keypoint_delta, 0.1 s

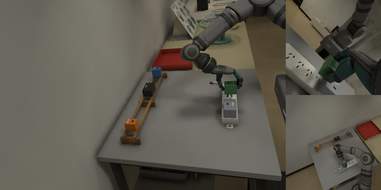R 261 504 801, 22 97 -6, 93 -23 -28, 42, tips 12 11 104, 18 66 105, 3 66 105. Base. Camera 1399, -9 51 85, 98 18 0

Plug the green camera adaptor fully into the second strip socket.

R497517494514497498486504506t501519497i499489498m500493498
